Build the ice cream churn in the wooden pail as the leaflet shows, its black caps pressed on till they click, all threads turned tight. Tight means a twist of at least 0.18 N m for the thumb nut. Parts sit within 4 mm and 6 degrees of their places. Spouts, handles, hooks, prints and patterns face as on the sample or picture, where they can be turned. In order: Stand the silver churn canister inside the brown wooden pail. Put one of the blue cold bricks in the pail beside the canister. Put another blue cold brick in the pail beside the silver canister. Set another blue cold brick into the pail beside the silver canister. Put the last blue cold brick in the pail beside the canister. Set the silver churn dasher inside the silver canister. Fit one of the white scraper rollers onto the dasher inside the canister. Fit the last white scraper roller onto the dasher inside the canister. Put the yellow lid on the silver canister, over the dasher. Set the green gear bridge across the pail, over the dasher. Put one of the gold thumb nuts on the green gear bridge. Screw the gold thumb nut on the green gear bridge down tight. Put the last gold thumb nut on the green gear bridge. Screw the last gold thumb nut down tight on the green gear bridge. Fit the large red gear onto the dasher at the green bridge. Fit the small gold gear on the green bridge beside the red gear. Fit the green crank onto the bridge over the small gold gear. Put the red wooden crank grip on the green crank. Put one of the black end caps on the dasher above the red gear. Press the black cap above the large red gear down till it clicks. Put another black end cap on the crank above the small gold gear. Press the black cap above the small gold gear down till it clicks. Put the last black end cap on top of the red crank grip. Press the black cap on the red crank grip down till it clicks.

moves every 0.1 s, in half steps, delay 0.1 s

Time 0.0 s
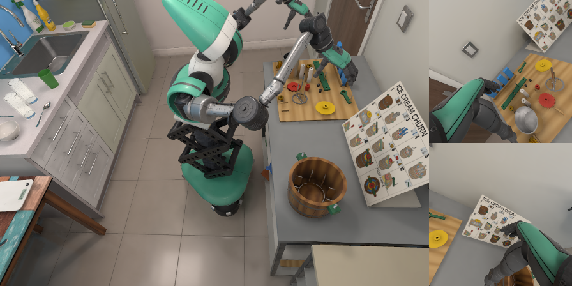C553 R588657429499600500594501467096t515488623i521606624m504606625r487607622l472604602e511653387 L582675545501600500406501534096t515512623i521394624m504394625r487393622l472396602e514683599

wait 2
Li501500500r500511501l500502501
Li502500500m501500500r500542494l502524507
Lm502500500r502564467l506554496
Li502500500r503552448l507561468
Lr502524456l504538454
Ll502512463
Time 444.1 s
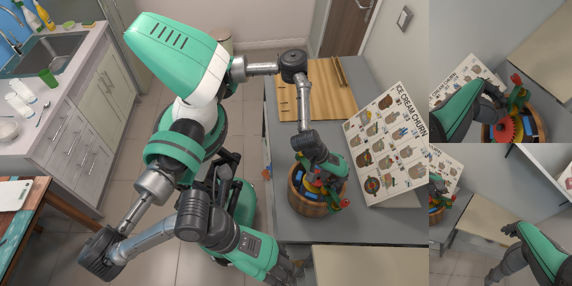C553 R505642277500600500595500468096t515488623i521606624m504606625r487607622l472604602e417647281 L572695343500600499402500520007t515464625i524441626m506442625r490460560l479460554e553645434

hold
Lt502488496i498507497r500499498l500499498
Lm500504498r500499498
L500498500t502487496
Lm500505498r500499499l500499499
L500494500
L500490500i499508497r499499499
L500488500t502486496
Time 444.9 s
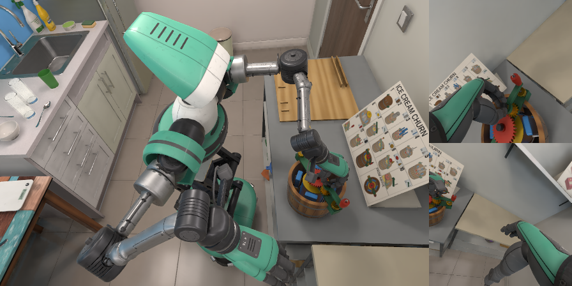C553 R505642277500600500595500468096t515488623i521606624m504606625r487607622l472604602e417647281 L572694343500600499402500520007t515464625i524441626m506442625r490458556l478459551e553645434

L500500500t502486495
hold
hold
hold
hold
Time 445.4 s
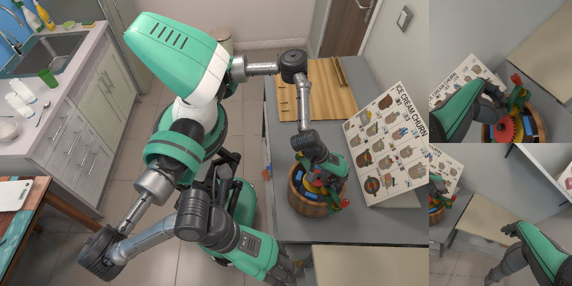C553 R505641277500600500595500468096t515488623i521606624m504606625r487607622l472604602e417647281 L572695343500600499402500520007t515464624i524442625m506442625r489457556l478458551e553646434

hold
Lt501493498i499504499m500502499
Lt500501500i500501500m500501500
Li500499500m500499500
Lt500501500i500498500m500498500
Lt500501500i500497500m500497500
Lt500502500i500497500m500497500
Lt500509500i500493500m500492500r500500503l500501503
Lt500507500r500501503
Li499496500r500502507l501502506
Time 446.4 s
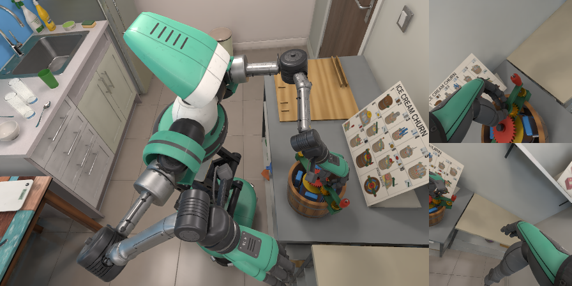C553 R505642277500600500595500468096t515488623i521606624m504606625r487607622l472604602e417647281 L572694343500600499402500520017t515469625i525437626m506437625r489458556l478459551e553646434

Lr500501504
Ll500500503
Lr500500502l500500502
hold
Lr500500502l501501502
L499492501r500500502l501500501
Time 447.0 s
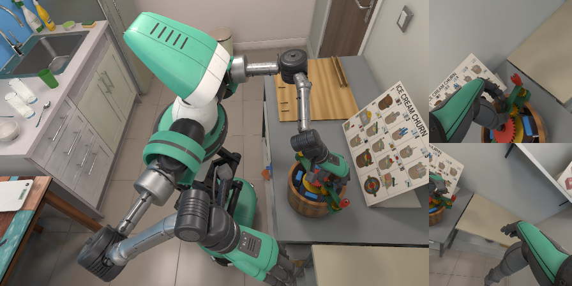C553 R505642277500600500595500468096t515488623i521606624m504606625r487607622l472604602e417647281 L572694343500600499402500520026t515474625i524433626m506432625r490459564l478461558e553646434

L499480501l501500501
L503470517t500502500i500498500m501499500
L508470544r500501501
L512482576500498500500
L515502602m500499500e512500599
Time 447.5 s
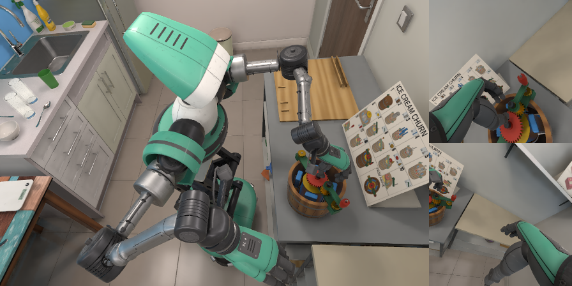C553 R505642276500600500595500468096t515488623i521606624m504606625r487607622l472604602e417647281 L573689348500600499402501520029t514476625i524431626m507431625r490460566l479461560e554644437

L517518614500498500500e507504610
L518524616
L517524614501498501500
L517526614501496501500
L517524614e473518611
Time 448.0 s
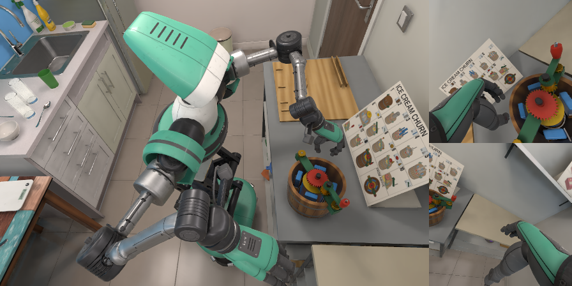C553 R505642277500600500595500468096t515488623i521606624m504606625r487607622l472604602e417647281 L577694376500600499402501518030t514476625i524431626m507431625r490460566l479461560e554646464

L517522614e463514607
L517522614e453514605
L517522614503498500500
L516524616501496501500
L517522614500496500500
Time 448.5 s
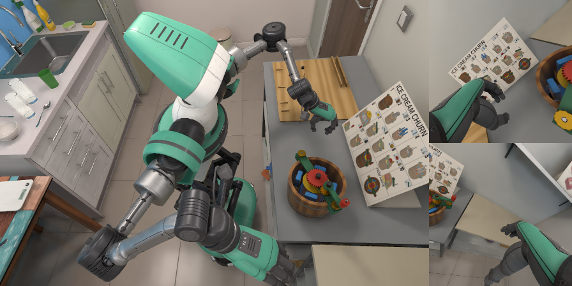C553 R505641277500600500595500468096t515488623i521606624m504606625r487607622l472604602e417647281 L580700405501600499401501516030t514476625i524431626m507431625r490460566l479461560e544651492

L517524614
L517522614
L517524614501498501500
L517522614
L517524614500496500500
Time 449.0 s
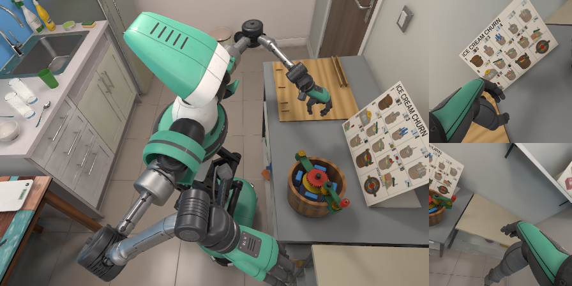C553 R505641277500600500595500468096t515488623i521606624m504606625r487607622l472604602e417647281 L584706434500600499401501514030t514476625i524431626m506431625r490460566l479461560e523656513

L518522616
L517522614
L517522614501498501500e425510525
Re500500500 L517524614e432512518
L517524614e439512513
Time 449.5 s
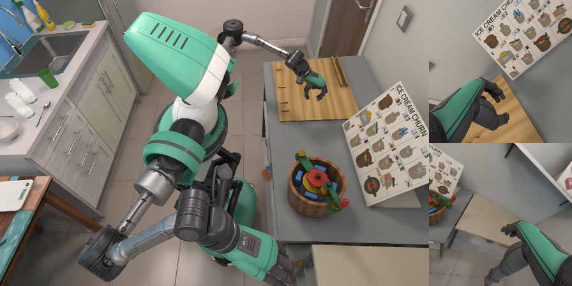C553 R505641277500600500595500468096t515488623i521606624m504606625r487607622l472604602e418647281 L588712463501600499401501512030t514476625i524431626m506431625r490460566l479461560e502658523

L517520614501498499500e445504511
L514526614500496500500e458504506
L515524613500496500500e469502503
L517522614e479502502
L517522614e482502502
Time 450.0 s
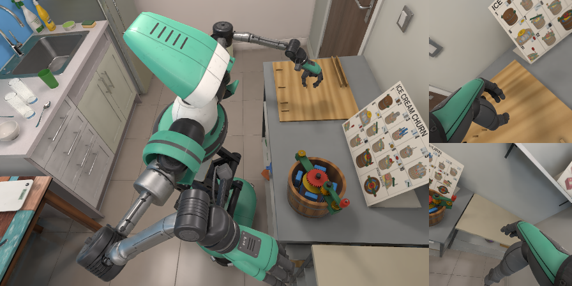C553 R505641277500600500595500468096t515488623i521606624m504606625r487607622l472604602e417647281 L592717491501600499401501510030t514476625i524431626m506431625r490460566l479461560e490660525

L515522613501498499500e494502500
L515524613e500504500
L517522614500496500500e508504500
L517522614e518506498
L517522612
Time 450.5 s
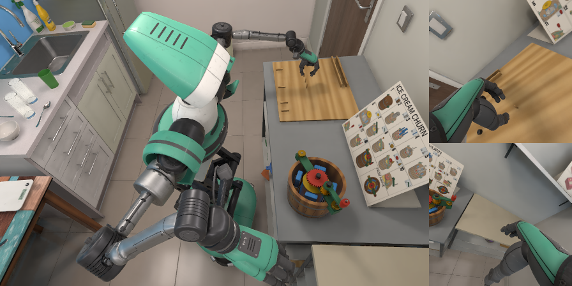C553 R505641277500600500595500468096t515488623i521606624m504606625r487607622l472604602e417647281 L596723520501600499400501508030t514476625i524431626m506431625r490460566l479461560e488661525

L517524612501498499500
L518524613
L515526610
L514530600501498499500
L511530580
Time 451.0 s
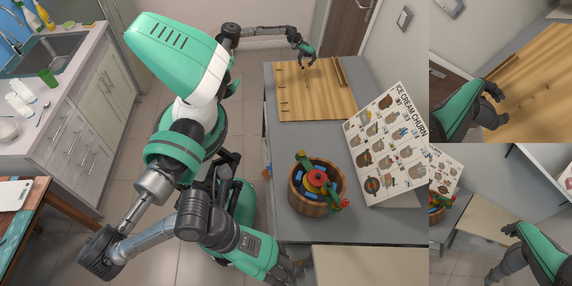C553 R505641277500600500595500468096t515488623i521606624m504606625r487607622l472604602e417647281 L599730548501600499400501506030t514476625i524431626m506431625r490460566l479461560e498662523

L509530556
L506524534
L503516517
L500508506
L500504500
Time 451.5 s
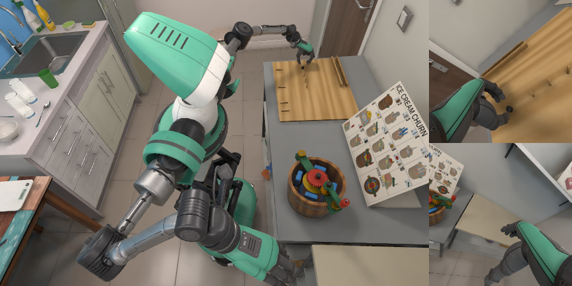C553 R506641277500600500595500468096t515488623i521606624m504606625r487607622l472604602e417647281 L601736559502600500400502505030t514476625i524431626m506431625r490460566l479461560e510661520

hold
hold
hold
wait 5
L500504500
L499510501
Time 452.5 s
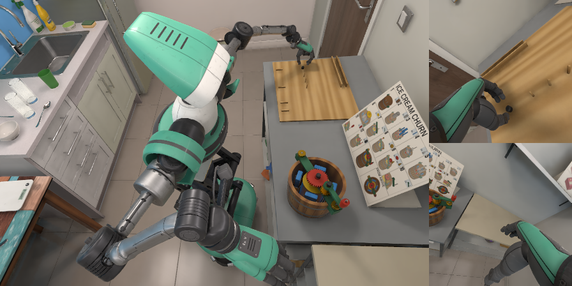C553 R505641277500600500595500468096t515488623i521606624m504606625r487607622l472604602e417647281 L601736559502600500400502505030t514476625i524431626m506431625r490460566l479461560e510661520

L499516501500498500500
L500520500
L500522500
L501520501
L499518501
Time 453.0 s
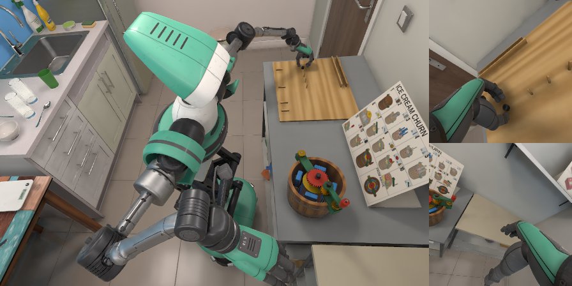C553 R505641277500600500595500468096t515488623i521606624m504606625r487607622l472604602e417647281 L600741559502600500400502504030t514476625i524431626m506431625r490460566l479461560e512662519

L500514500
L500508500
L500504500
hold
hold
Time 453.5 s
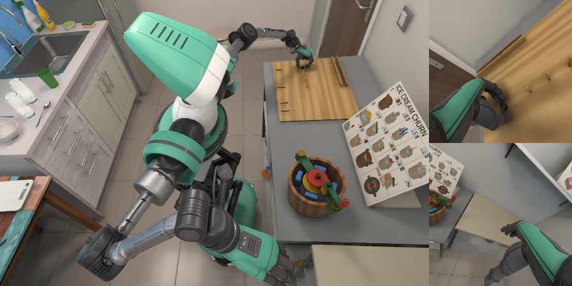C553 R505641277500600500595500468096t515488623i521606624m504606625r487607622l472604602e417647281 L600743560502600500400502504030t514476625i524431626m506431625r490460566l479461560e515662518

Lt501496500i500504500m500503500
Lt501494500i500506500m500505500
Lt501493500i500506500m500505500
Lt500494500i500506500m500505500
Lt500494500i500506500m500505500
Lt500494500i500506500m500505500
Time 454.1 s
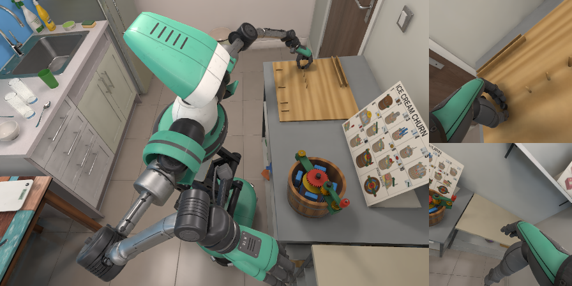C553 R505641277500600500595500468096t515488623i521606624m504606625r487607622l472604602e417647281 L600743559501600500400501504018t515470625i524437626m506436625r490460566l479461560e515662518

Lt500494500i500506500m500505500
Lt500498499i500502499m500505500
Lm500505500
Lt500494498i499504499m500501499
Lt501487497i499507499m500502498r500500499l500500499
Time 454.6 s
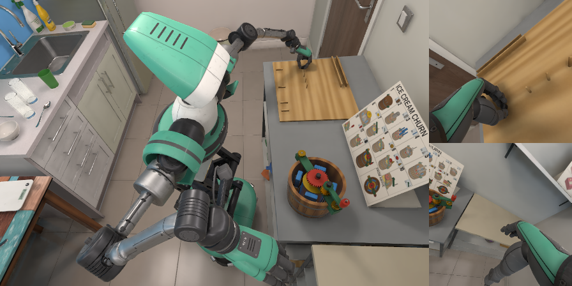C553 R505642277500600500595500468096t515488623i521606624m504606625r487607622l472604602e417647281 L600743559502600500400502504010t515467625i524442626m507443626r490460566l479461560e515662518

Lt501484496i499508498m499503498r500500497l501500497
Lt502486496
Li498508497m499505497r500500497
Lr500500497l501500497
hold
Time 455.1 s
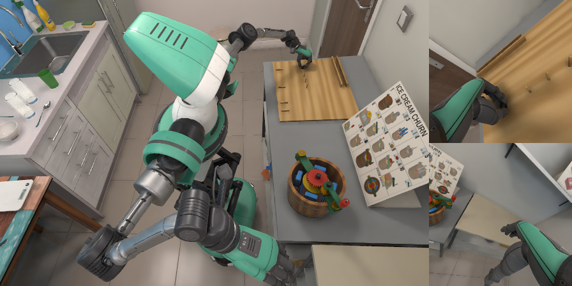C553 R505641277500600500595500468096t515488623i521606624m504606625r487607622l472604602e417647281 L600743559502600500400502504007t514464625i525443626m506442625r490460563l479461557e515662518

Lm500505498r500500497
Li498508497r500499497l500500498
Ll500500498
Lr500499498
L500492500i498509497r500499498l500499498
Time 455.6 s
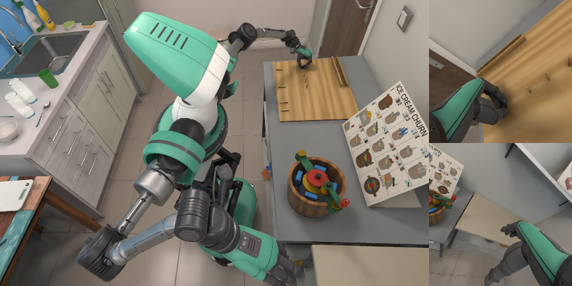C553 R505641277500600500595500468096t515488623i521606624m504606625r487607622l472604602e417647281 L600743559502600500400502504007t514464625i525443626m506443624r490460559l479461553e515662518

L500480497t502487496
L498462484499502501500
L495444462t503486496r500499499l500499499e442492525
Re503500500 L492434439501502501500e428488528
L491436415503504500500t503485495i497510496m500506498r499498499l500499500
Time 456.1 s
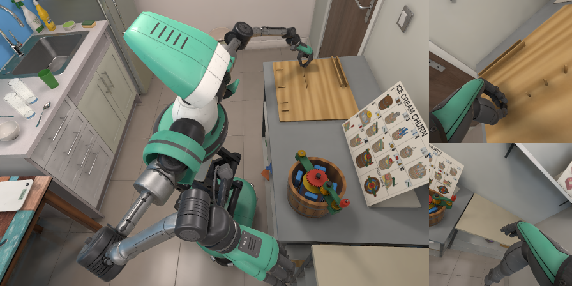C553 R506642277500600500595500468096t515488623i521606624m504606625r487607622l472604602e417647281 L600737556501600499400501505006t514464625i525443626m506443625r490459557l478460551e508661521

L487450398503506503500t503484495l500499500
L492458386501506501500
L489470383500506503500
L487474381499506501500
L487474381499506501500
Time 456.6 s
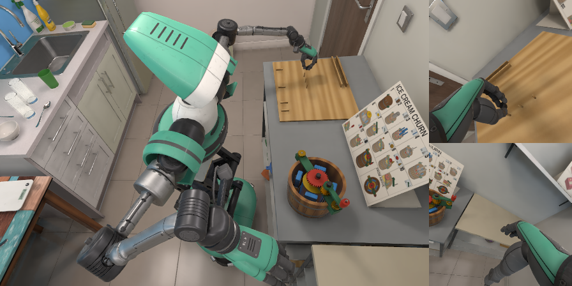C553 R505641277500600500595500468096t515488623i521606624m504606625r487607622l472604602e417647281 L598724531500600501400500510006t515464625i524443626m506443625r490457556l478458551e494658524

L487474381499508501500e490498502
L487474381500508503500e500504500
L489474380500506503500
L489476380500506503500
L489474383499506501500
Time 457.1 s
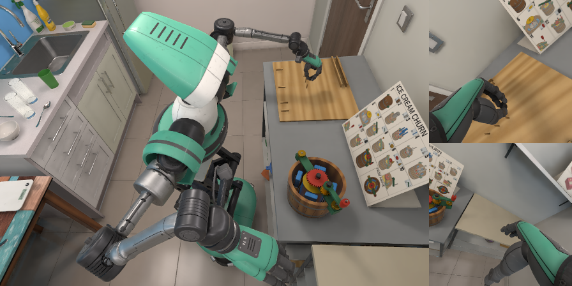C553 R505642277500600500595500468096t515488623i521606624m504606625r487607622l472604602e417647281 L595718501499600501401499515006t515464625i524443626m506443625r490457556l478458551e492657525

L489474383500506500500
L489474383500506500500
L487474381500506500500
L490472381499506501500
L489474380500506503500
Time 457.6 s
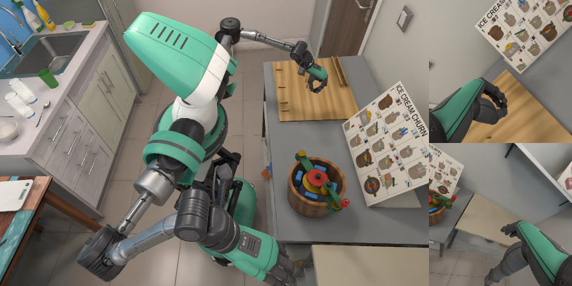C553 R505641277500600500595500468096t515488623i521606624m504606625r487607622l472604602e417647281 L593712471499600502402499521006t515464625i524443626m506443625r490457556l478458551e500656523

L489474383500506503500
L487474381500508500500
L489472383500508500500
L487474381500506500500e587498448
L490472381500506500500
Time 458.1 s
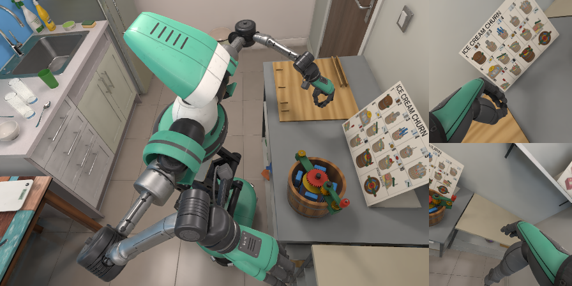C553 R505641277500600500595500468096t515488623i521606624m504606625r487607622l472604602e417647281 L590705441498600502404497526006t515464625i524443626m506443625r490457556l478458551e518658516

L490472381500506500500
L487474381501506501500
L487474381501506501500
L487472381500506500500e571486410
L487472381500506500500e564482403
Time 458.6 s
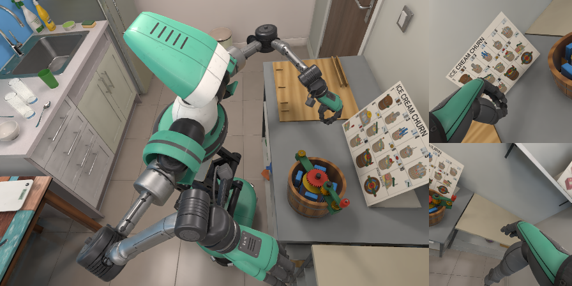C553 R505641277500600500595500468096t515488623i521606624m504606625r487607622l472604602e417647281 L588699411497600503405496531006t515464625i524443626m506443625r490457556l478458551e539657499

L487472381500506500500i497511496e555482400
L487474381501506501500e548484391
L487472381500506500500e538484389
L487474381500506500500e528482391
L487474381500506500500
